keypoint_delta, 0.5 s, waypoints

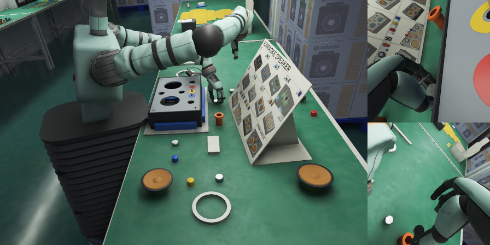R 175 431 1144, -1 100 1, 6 -1 100, 35, tips 12 7 93, 13 72 94, 5 37 62. L 86 598 1074, 0 100 0, -61 0 80, 22, tips 13 -21 104, 17 -55 106, 4 -55 105. Base. Camera 612, -5 54 84, 100 9 0

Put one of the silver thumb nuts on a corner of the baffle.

R500500500500500500500500500t500500500i500500500m500500500 L500500500511500486489500515t501485496i500509498m500504499 B500500500
